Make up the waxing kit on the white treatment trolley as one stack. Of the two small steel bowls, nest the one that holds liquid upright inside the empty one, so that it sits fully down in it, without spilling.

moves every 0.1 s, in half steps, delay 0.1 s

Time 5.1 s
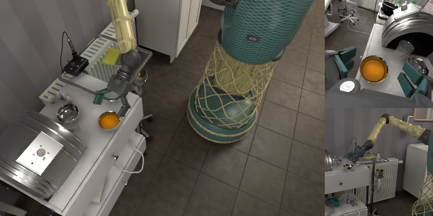C557 R447706380460557428412500548112e450617526

R502500500
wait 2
R502498500
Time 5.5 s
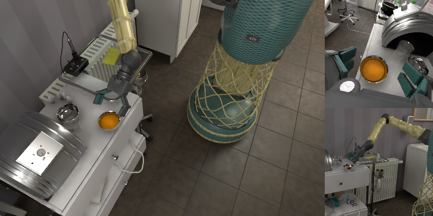C557 R448707380460557428413500548112e450618526

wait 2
R502500498
R500504494
R498512490
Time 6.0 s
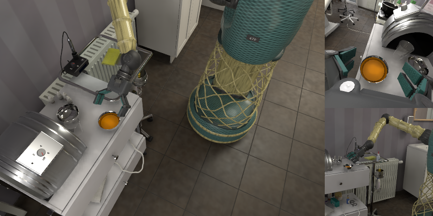C557 R448707380460557428413500548112e450618526

R494524482
R493532478
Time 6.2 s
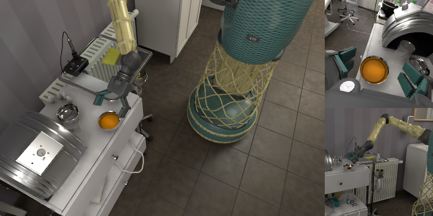C557 R447708379460557428413500548112e449618524

R492532480
R494526484
